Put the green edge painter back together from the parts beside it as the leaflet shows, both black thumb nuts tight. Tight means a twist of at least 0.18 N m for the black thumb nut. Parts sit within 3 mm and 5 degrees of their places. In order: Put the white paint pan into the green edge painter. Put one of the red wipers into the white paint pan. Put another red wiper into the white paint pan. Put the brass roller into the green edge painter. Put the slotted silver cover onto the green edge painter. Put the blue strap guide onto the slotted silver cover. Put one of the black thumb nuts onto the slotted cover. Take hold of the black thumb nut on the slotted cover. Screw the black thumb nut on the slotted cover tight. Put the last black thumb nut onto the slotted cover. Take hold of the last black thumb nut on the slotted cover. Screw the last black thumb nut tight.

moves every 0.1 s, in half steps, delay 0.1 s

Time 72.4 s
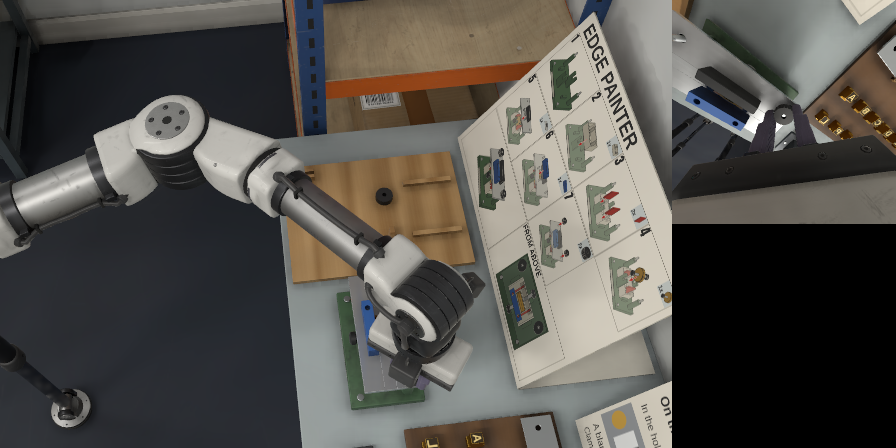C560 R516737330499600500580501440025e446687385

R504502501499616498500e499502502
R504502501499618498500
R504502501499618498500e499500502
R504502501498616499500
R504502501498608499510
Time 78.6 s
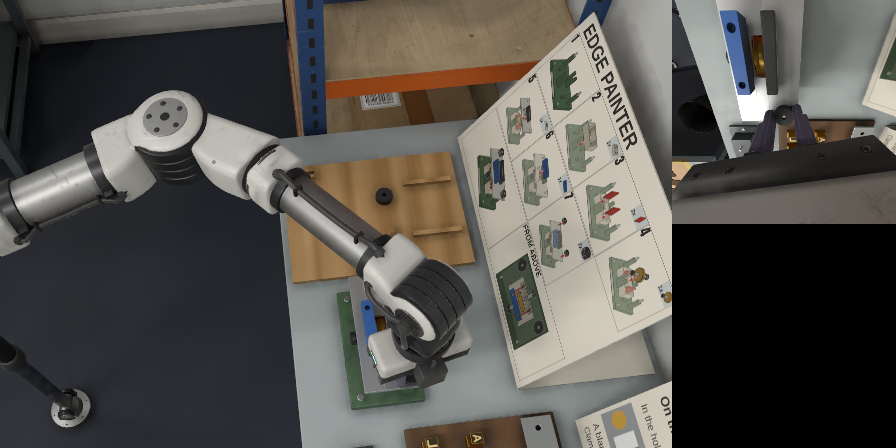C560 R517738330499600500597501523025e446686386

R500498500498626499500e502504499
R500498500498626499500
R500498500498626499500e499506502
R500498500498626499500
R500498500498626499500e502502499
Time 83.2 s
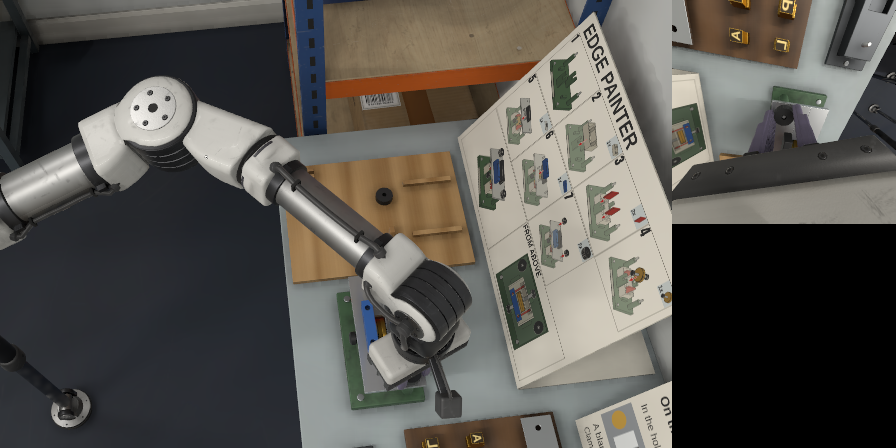C560 R517738330500600500413500450025e445677385

R500500500500508500494
R500500500500550500500e500500500
R500500500498594499500
R500500500498620499500e501512504
R500500500498624499500
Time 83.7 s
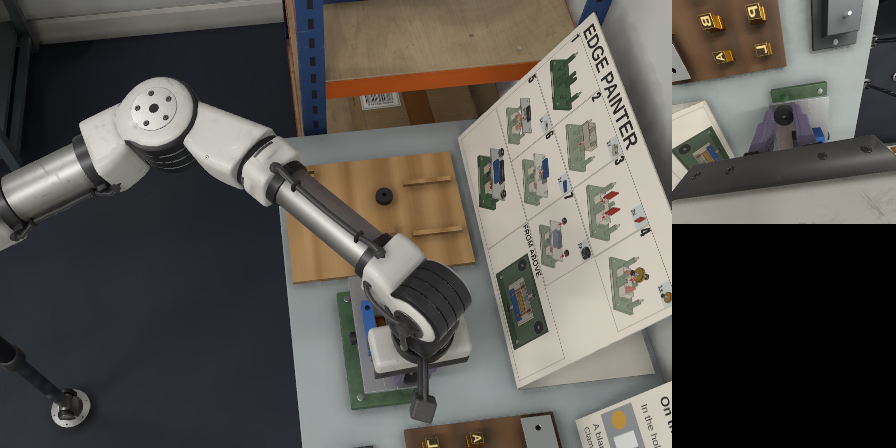C560 R517738330500600500400500491025e445678385

R500500500498626499500e501512502
R500500500498626499500
R500500500498626499500e502508501
R500500500498626499500
R500500500498626499500
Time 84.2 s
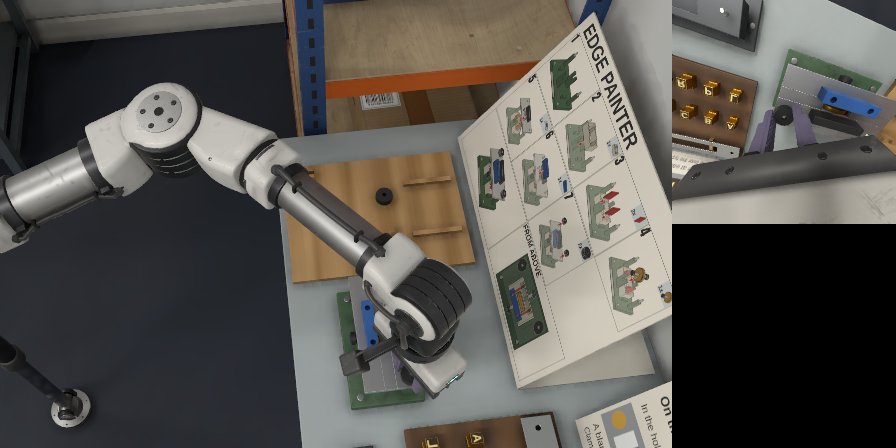C560 R517738330499600500448500585025e445681386

R500498500498624499500e502510501
R500498500498624499500
R500498500498626499500e502506499
R500498500498626499500
R500498500498626499500e502504499
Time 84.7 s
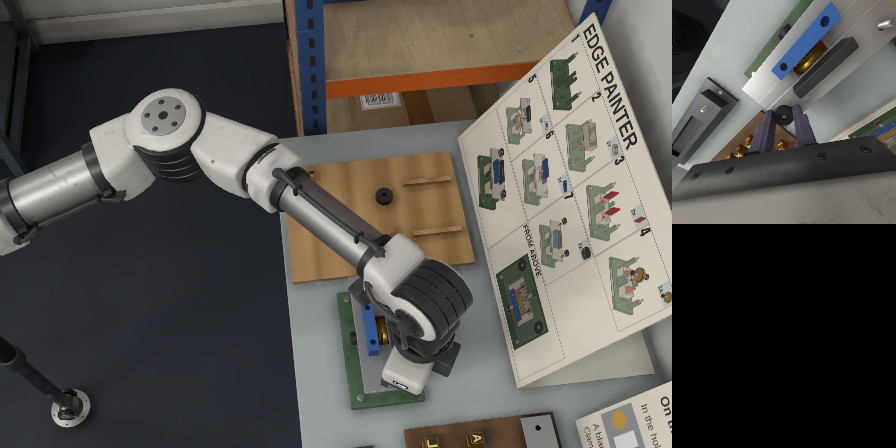C560 R517738330499600500553500585025e445684386

R500498500498626499500
R500498500498626499500e499508502
R500498500498626499500
R500498500498626499500e502506499
R500498500498624499500
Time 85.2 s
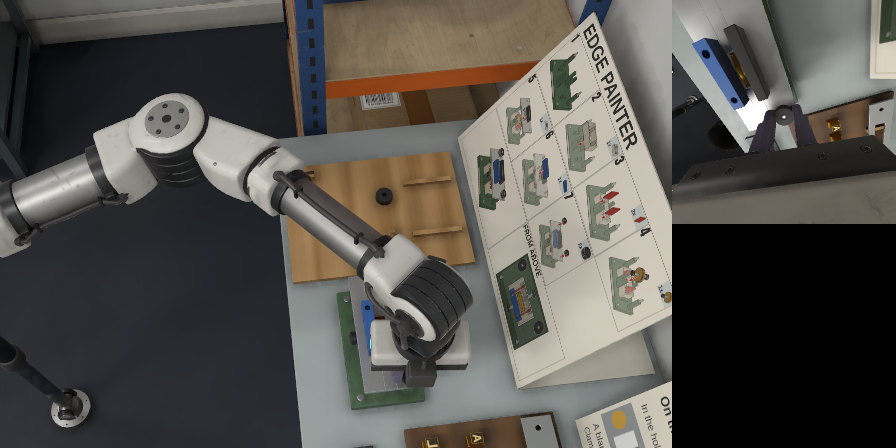C560 R517738330499600500600501490025e446687386

R500498500498624499500e500500500
R500498500498626499500
R500498500498626499500e500502500
R500498500498626499500
R500498500498626499500e497502503
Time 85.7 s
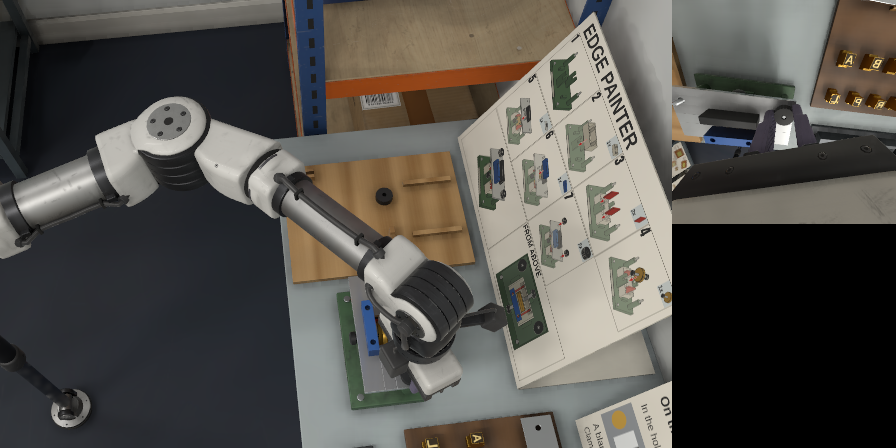C560 R517738330499600500536501407025e446688386

R500498500498626499500
R500498500498618499510e499504502
R500498500498576499508
R500498500500530500500
hold
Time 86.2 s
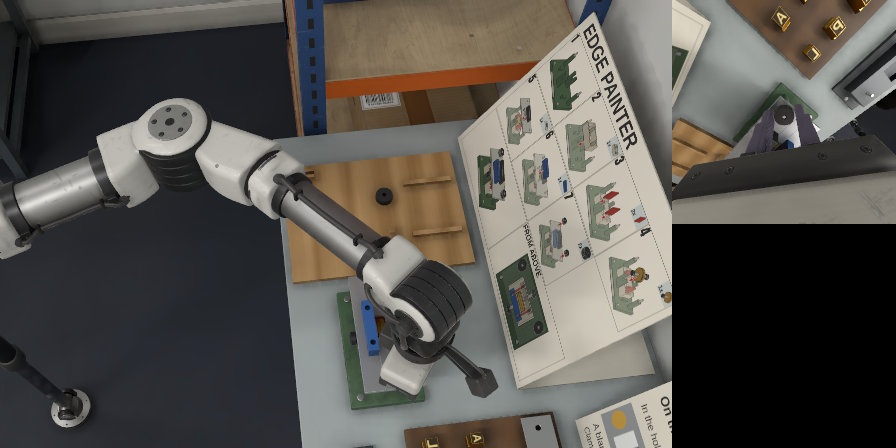C560 R517738330500600500450500413035e446689386

R500500500500500500500
hold
hold
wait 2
R500500500500450500500e500498500
R500500500500402500500
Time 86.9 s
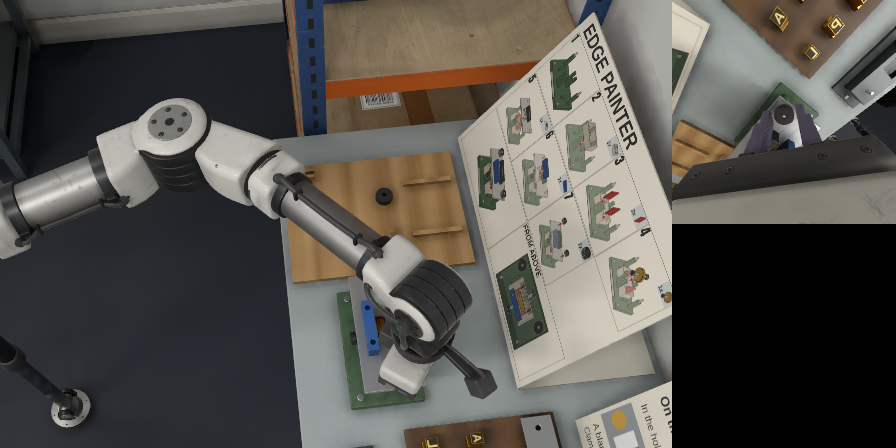C560 R517738330500600500450500414033e446689386

R500500500502376501500e498490499
R500502500502376501500
R500500500502374501500e498490499
R498500499500374500500
R500498500500374500500e500492500
